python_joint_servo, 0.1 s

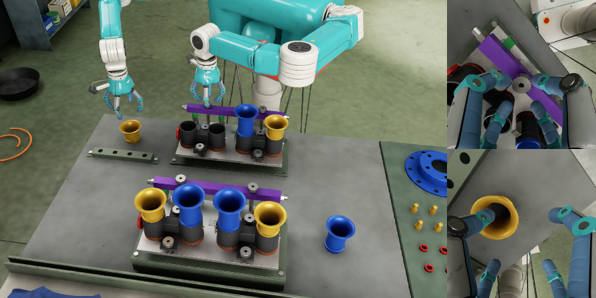R joints 87 53 -90 86 -82 74 21, 523 -240 109, 0 0 -100, -88 -47 0, 83, tips 0 -48 123, 48 0 123, 0 48 123, -48 0 123. L joints 94 25 -76 101 -86 86 -54, 368 -6 161, -1 0 -100, -84 -54 1, 37, tips 0 25 122, 25 0 123, 0 -25 122, -25 0 123. Torso joints 435. Base. Camera 1160 652 916, -58 -43 -69, -60 80 0
right.servo_j([1.524, 0.923, -1.568, 1.502, -1.431, 1.294, 0.370])
right.gripper.move(0.083)
right.move_thumb(0.000, -0.048, 0.123)
right.move_index(0.048, 0.000, 0.123)
right.move_middle(0.000, 0.048, 0.123)
right.move_ring(-0.048, 0.000, 0.123)
left.servo_j([1.633, 0.438, -1.335, 1.757, -1.503, 1.502, -0.936])
left.gripper.move(0.037)
left.move_thumb(0.000, 0.025, 0.122)
left.move_index(0.025, 0.000, 0.123)
left.move_middle(0.000, -0.025, 0.122)
left.move_ring(-0.025, 0.000, 0.123)
torso.move(0.435)
base.move(0.000, 0.000, 0.000)

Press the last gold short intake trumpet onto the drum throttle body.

right.servo_j([1.512, 0.824, -1.569, 1.406, -1.447, 1.278, 0.361])
left.servo_j([1.657, 0.538, -1.287, 1.818, -1.443, 1.546, -0.961])
left.gripper.move(0.039)
left.move_thumb(0.000, 0.027, 0.123)
left.move_index(0.027, 0.000, 0.122)
left.move_middle(0.000, -0.026, 0.123)
left.move_ring(-0.026, 0.000, 0.123)
